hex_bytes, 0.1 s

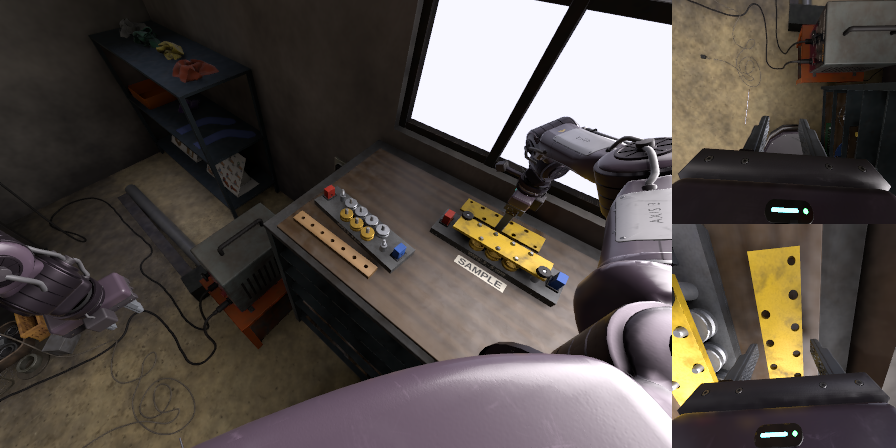R 504 619 504, 0 100 0, 68 0 73, 74. L -435 552 192, -12 98 14, 75 0 66, 42. Base. Camera 662, 0 79 61, 100 0 0

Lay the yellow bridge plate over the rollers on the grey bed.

80080080080080080054B8008008008008008009D8800800800
